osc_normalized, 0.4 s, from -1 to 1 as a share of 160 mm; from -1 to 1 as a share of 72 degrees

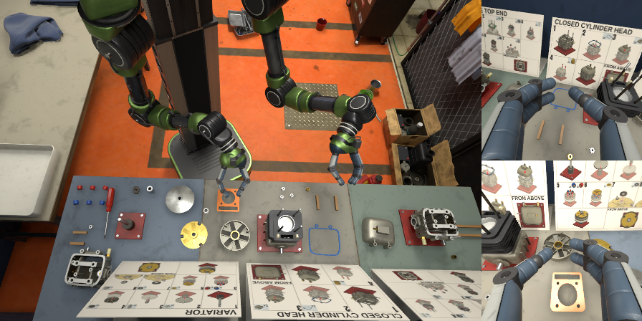R 499 -109 183, 76 -41 -51, -44 -90 7, 23, tips 0 -21 145, 12 19 147, -12 19 147. L 656 223 262, 85 -33 -41, -37 -93 -1, 18, tips 0 18 146, 12 -17 147, -12 -17 146. Base. Camera 740 -253 1080, -34 23 -91, 48 88 4

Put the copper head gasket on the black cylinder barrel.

[-0.111, -0.001, -0.437, 0.040, 0.110, -0.001, -0.58, 0.000, -0.193, 0.002, 0.000, 0.194, 0.002, 0.000, 0.194, 0.002, 0.000, 0.000, 0.000, 0.000, 0.000, 0.000, 0.72, 0.000, 0.000, 0.000, 0.000, 0.000, 0.000, 0.000, 0.000, 0.000, 0.000, 0.000, 0.000]
